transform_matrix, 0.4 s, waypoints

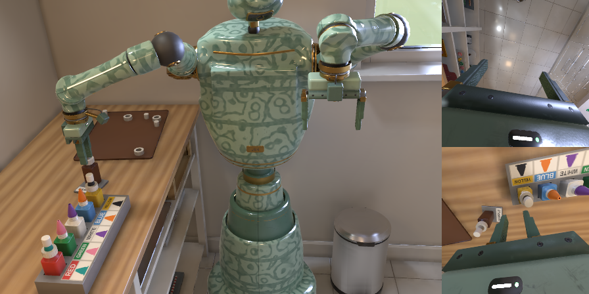R 408 -479 1068, 1 0 -100, 100 6 1, 33. L 534 208 1240, 0 0 -100, 0 100 0, 110. Base. Camera 1537 102 1746, -86 -14 -49, -12 99 -6
right matrix: -0.062 0.998 0.012 0.408 0.998 0.062 0.002 -0.479 0.001 0.012 -1.000 1.068; gripper: 0.033
left matrix: -1.000 -0.001 -0.004 0.534 -0.001 1.000 -0.001 0.208 0.004 -0.001 -1.000 1.240; gripper: 0.110
base: 0.000 0.000 0.000

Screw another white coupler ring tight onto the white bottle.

right matrix: -0.244 0.970 0.007 0.323 0.970 0.244 -0.003 -0.516 -0.004 0.006 -1.000 1.062; gripper: 0.051
left matrix: -1.000 -0.001 -0.004 0.534 -0.001 1.000 -0.001 0.207 0.004 -0.001 -1.000 1.240
